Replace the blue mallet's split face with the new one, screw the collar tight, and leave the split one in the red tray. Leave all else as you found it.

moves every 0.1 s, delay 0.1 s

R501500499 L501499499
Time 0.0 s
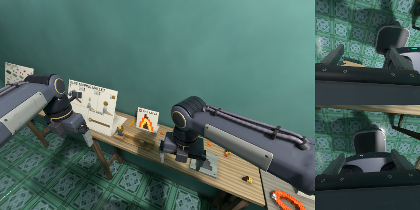C537 R520610310500600500597500475110e569537251 L424603328500600500597500476110e432540251

R503500499 L498500498
R508500498 L495502496
R516502496 L488506491
R526504494 L481509486
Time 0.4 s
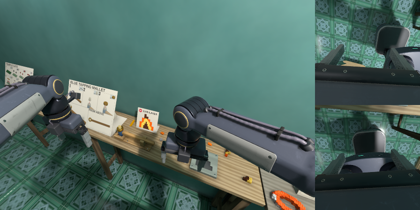C537 R524611309500600500597500475110e571538249 L421604327500600500597500476110e432540249

R537504492 L474512482
R547506490 L466516478
R552507489 L461519474
R554507489 L460520473
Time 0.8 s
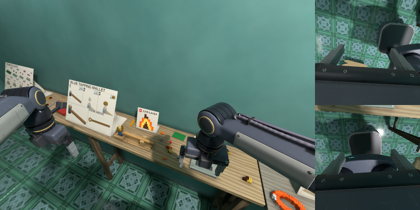C537 R542614306500600500597500475110e579539239 L407611318500600500597500476110e434540246

R548506490 L465518477
R540505491 L470514481
R528504494 L479510486
R518502496 L487506491
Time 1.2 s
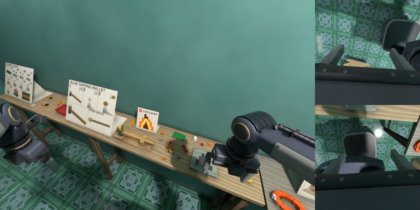C537 R560616302500600500597500475110e583540230 L394618309500600500597500475110e435540246

R510501498 L493503495
hold
hold
hold
hold
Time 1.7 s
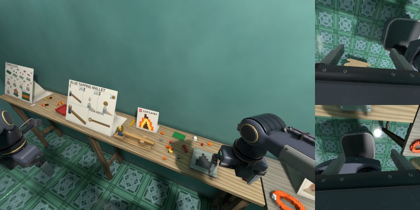C537 R561616302500600500597500475110e584540229 L393619309500600500597500476110e435540246

hold
L501499499
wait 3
B500502500
B501508498
B503517497
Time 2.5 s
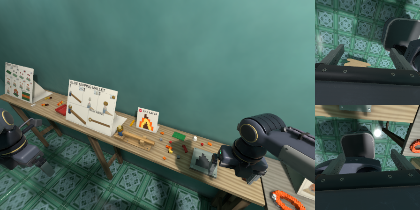C537 R561616302500600500597500475110e583540230 L393618309500600500597500476110e434540247

B504526495
B505534494
B506541492
B507548491
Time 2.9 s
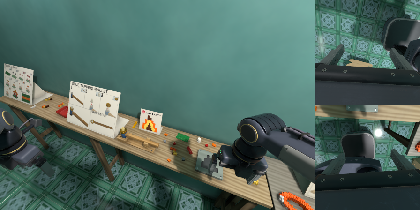C536 R561616302500600500597500475110e583540230 L393618309500600500597500476110e435540246

B508554490
B509559489
B510563488
B511567487
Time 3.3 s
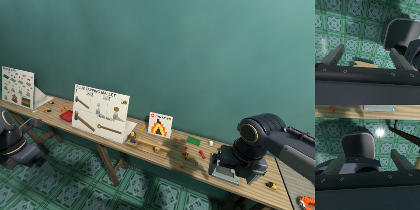C536 R561616302500600500597500475110e580540231 L393618309500600500597500476110e432540248

B511569487
B511570487
B511570487
B511569487
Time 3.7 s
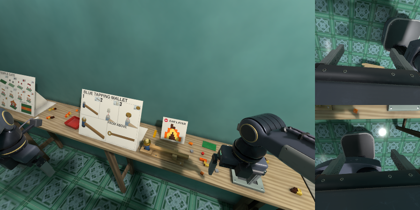C537 R561616302500600500597500475110e584540229 L393619309500600500597500476110e435540246

B510567487
B510565487
B509560489
B509556490
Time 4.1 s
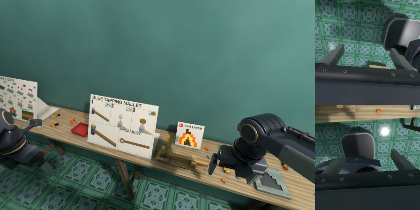C537 R561616302500600500597500475110e584540229 L393619309500600500597500476110e435540246

B507549491
B506542492
B505534493
B505527495
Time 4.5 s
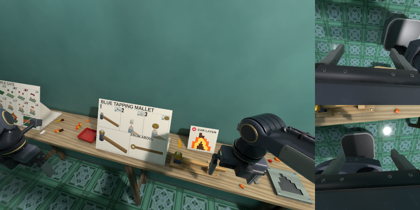C537 R562616302500600500597500475110e584540229 L393619309500600500597500476110e436540246

B503518497
B501510498
hold
hold
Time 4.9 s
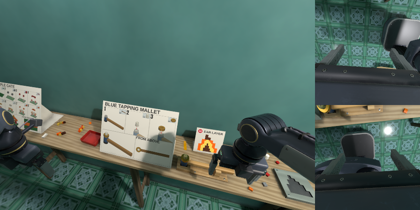C537 R562616302500600500597500475110e584540229 L393619309500600500597500476110e436540246

hold
hold
R504501502500500500460 L505500500500502500460
R510503505501500500460 L511501501500504500460
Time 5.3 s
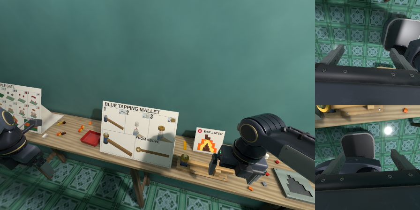C537 R562616302500600500597500475110e584540230 L393619309500600500597500475110e435540246

R519507509502500500460 L522502503500508500460
R527510514502500499500 L532503504500512500500
R535513519503500499460 L542504506500516500460
R542516524504500499460 L550506508500519500471
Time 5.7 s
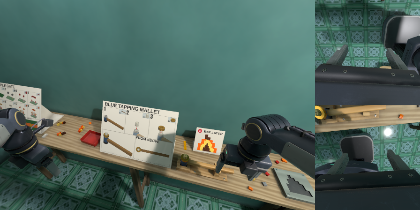C537 R571620307501600502597500475079e583540233 L404620310500600500592500462077e435541241

R548518527504500499468 L557507509500521499500
R550519528504500498500 L559507509500522499500
R550518528505500498500 L559506508500523499500
R549518528505500499500 L558506508500522499500
